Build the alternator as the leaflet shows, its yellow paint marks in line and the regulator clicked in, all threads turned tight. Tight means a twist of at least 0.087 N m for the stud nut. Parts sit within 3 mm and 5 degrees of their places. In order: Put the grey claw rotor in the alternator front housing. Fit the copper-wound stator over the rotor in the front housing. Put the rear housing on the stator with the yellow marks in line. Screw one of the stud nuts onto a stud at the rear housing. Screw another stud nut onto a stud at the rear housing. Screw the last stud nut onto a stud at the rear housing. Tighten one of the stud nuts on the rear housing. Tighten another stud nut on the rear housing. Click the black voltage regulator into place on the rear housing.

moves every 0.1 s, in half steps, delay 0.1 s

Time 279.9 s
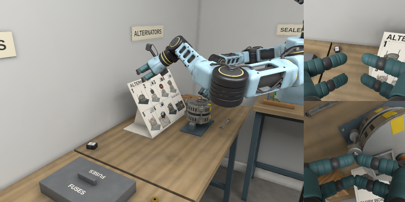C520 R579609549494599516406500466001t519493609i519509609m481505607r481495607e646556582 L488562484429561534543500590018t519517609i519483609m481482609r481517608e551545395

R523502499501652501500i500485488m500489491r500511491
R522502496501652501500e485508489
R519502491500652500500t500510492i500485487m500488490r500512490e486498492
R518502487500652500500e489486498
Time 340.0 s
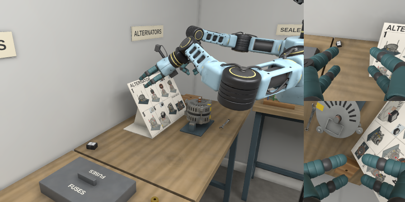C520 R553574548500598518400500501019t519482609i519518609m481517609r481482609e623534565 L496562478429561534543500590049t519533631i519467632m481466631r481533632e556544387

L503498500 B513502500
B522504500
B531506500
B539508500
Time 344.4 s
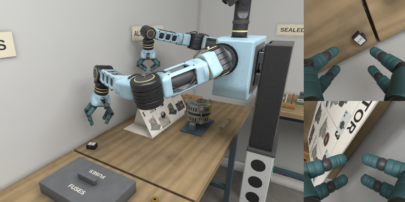C520 R495574570500598518400500501019t519482609i519518609m481517609r481482609e565534588 L439612479484598507422492438049t519533631i519467632m481467631r481533632e496557417

L466556504498412476500
L472546504496426480500
L479532505495444487500
L486522503495460493500
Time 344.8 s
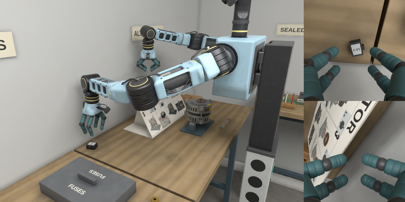C520 R495574571500598518400500501019t519482609i519518609m481517609r481482609e565534588 L433622479497600502462500407049t519533631i519467632m481467631r481533632e493561429

L493512502497478497500
hold
hold
hold
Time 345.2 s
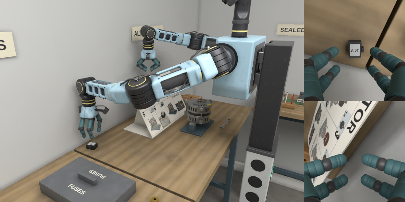C520 R495574571500598518400500501019t519482609i519518609m481517609r481482609e565534588 L431624479500600500475500403049t519533631i519467632m481467631r481533632e492561432

hold
L500516500500500500500t500497499i500505499m500505499r500495499
L497534500500498500500t500489498i500517496m500516497r500483496
L496556502t500495499i500508498m500507499r500492498
L497566500t500501501i500498501m500498501r500503501
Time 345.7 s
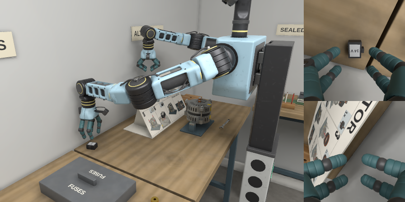C520 R495574570500598518400500501019t519482609i519518609m481517609r481482609e565534588 L431627479500600500476500403040t519529630i519472631m481472630r481527631e492562434

L500562500i500493502r500508502
L503550500m500495501
L503528500i500497500
Lr500501500
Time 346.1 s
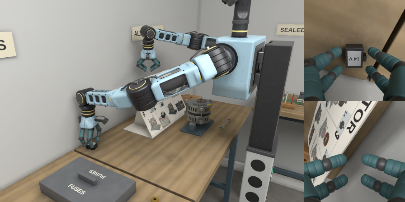C520 R495574571500598518400500501019t519482609i519518609m481517609r481482609e565534588 L430638479500600500476500403042t519529631i519471631m481470631r481529631e493566439

hold
hold
hold
Lt500495500i500505500m500505500r500495500
hold
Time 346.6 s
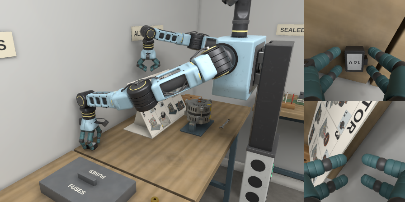C520 R495574571500598518400500501019t519482609i519518609m481517609r481482609e565534588 L430639479500600500476500403042t519529631i519471631m481471631r481529631e493566439

Lt500495500i500505500m500505500r500495500
Lt500495500i500505500m500505500r500494500
Lt500495500i500505500m500505500r500494500
Lt500495500i500505500m500505500r500494500
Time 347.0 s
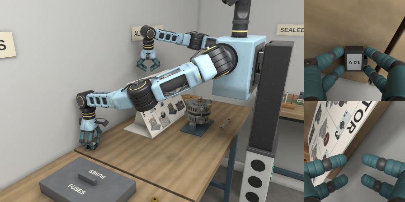C520 R495574570500598518400500501019t519482609i519518609m481517609r481482609e565534588 L430639479500600500476500403030t519522631i519476631m481476631r481523631e493566439

Lt500499499i500502499m500502499r500498499
Lt500486495i500522492m500522492r500479492
Lt500473487i500539478m500539478r500461478
Lt500466480i500548466m500548465r500452465
L506498500m500547466
Lt500468482
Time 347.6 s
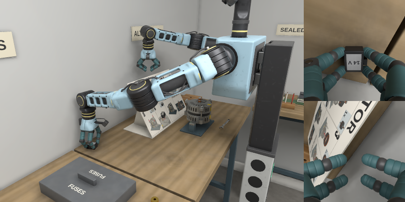C520 R495574571500598518400500501019t519482609i519518609m481517609r481482609e565534588 L430639479500600500476500403024t519519630i519478630m481479631r481520631e493566439

L506492500r500454466
L503484500
L503468500
L503450500
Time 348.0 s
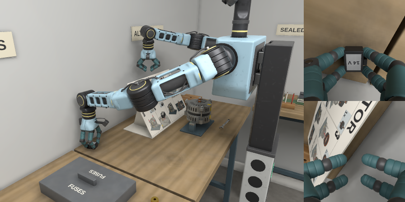C520 R495574571500598518400500501019t519482609i519518609m481517609r481482609e565534588 L430639479500600500476500403024t519519630i519478630m481479631r481520631e493566438

L504440501
L504440501
L504452501
hold
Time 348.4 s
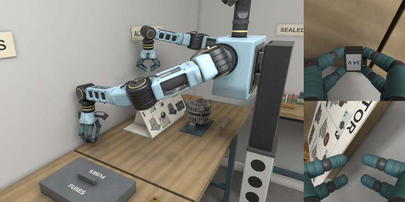C520 R495574570500598518400500501019t519482609i519518609m481517609r481482609e565534588 L430630479499600500476500403024t519519630i519478630m481479631r481520631e492563435

hold
hold
hold
hold
B494498500
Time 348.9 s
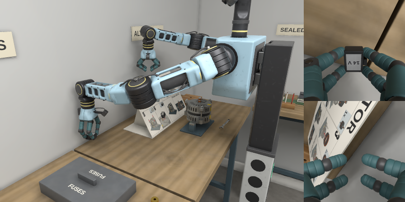C520 R495574571500598518400500501019t519482609i519518609m481517609r481482609e565534588 L430627479500600500476500403024t519519630i519478630m481479631r481520631e492562434

B484494500
B472490500
B462487501
L513490498 B452484501
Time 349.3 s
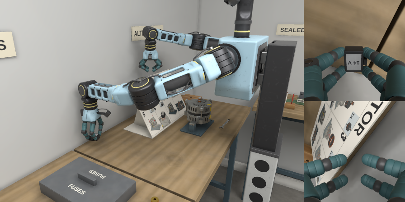C520 R502574569501598518400501501019t519482609i519518609m481517609r481482609e577534586 L438627478500600500476500403024t519519630i519478630m481479631r481520631e503562431

B445481501
B441479501
B439479501
B438479501
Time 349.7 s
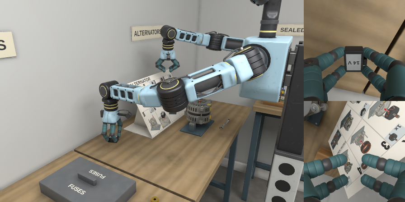C520 R525574563500598518400500501019t519482609i519518609m481517609r481482609e595534581 L460627472500600500476500403024t519519630i519478630m481479631r481520631e522562426

B440479501
B445480501
B451483501
B459486501
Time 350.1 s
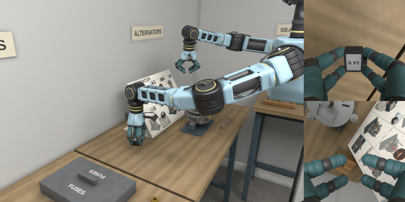C520 R554574556500598518400500500019t519482609i519518609m481517609r481482609e626534573 L490626464499600500477500403024t519519630i519478630m481479631r481520631e554562419

B469489500
B480493500
B491497500
hold
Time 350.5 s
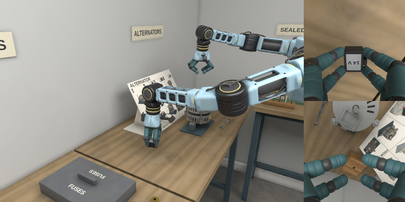C520 R566574553500598518400500500019t519482609i519518609m481517609r481482609e635534571 L502626462499600500477500403024t519519630i519478630m481479631r481520631e563562418

hold
hold
Lt500469483i500548465m500547465
hold
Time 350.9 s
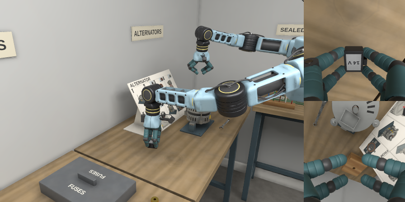C520 R565574553500598518400500500019t519482609i519518609m481517609r481482609e636534571 L501627462500600500477500403024t519519630i519478630m481479631r481520631e564562417

hold
hold
hold
hold
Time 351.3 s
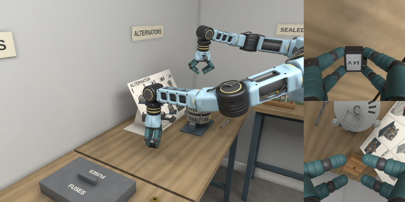C520 R566574553500598518400500500019t519482609i519518609m481517609r481482609e636534571 L501627462500600500477500403024t519519630i519478630m481479631r481520631e564562417

hold
hold
R509496511502508513500t500491502i500509502m500509502r500491502 L507492501503502514500
R512492525501520528500t500479512i500522514m500522514r500478514 L509486502508504529500
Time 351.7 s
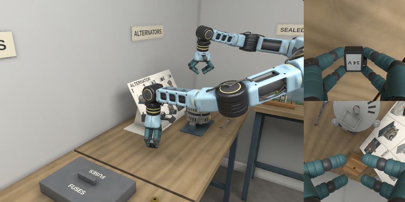C520 R566574553500598518400500500019t519482609i519518609m481517609r481482609e636534571 L501627462500600500477500403024t519519630i519478630m481479631r481520631e564562417

R520486543501536550500t500472521i500533522m500533522r500467522 L514474505513506550500
R528480561499548567500t500462518i500539518m500539518r500461518 L520464510518508569500
R534476578492562580500t500471509i500530509m500530509r500470509 L531454520525510582500
R538474592484572586500m500518502 L542450534528514588500
